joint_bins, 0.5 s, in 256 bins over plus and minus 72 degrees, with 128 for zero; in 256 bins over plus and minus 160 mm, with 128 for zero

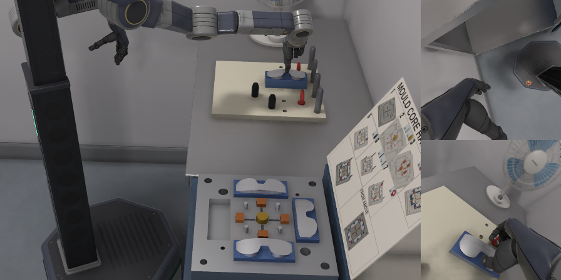R joints -18 64 60 34 -15 -76 -82, 652 -74 88, -1 -1 -100, 42 91 -1, 22, tips 16 21 124, 15 72 125, 6 44 74, -10 40 66, -22 39 60. L joints -11 -41 13 135 -1 -100 0, 116 258 63, -67 14 -73, -75 -9 66, 96, tips 15 12 123, 21 -106 124, 4 -106 125, -13 -107 122, -28 -104 102. Torso joints 690. Base. Camera -244 -1524 1087, 31 72 -62, 92 -39 1

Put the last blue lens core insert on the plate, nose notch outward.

129 127 128 125 129 131 128 59 128 128 128 128 128 128 128 128 128 128 128 128 128 128 128 128 128 128 128 128 128 128 255 128 128 128 128 128 128 128 128 128 128 128 128 128 128 128 128 128 128 128
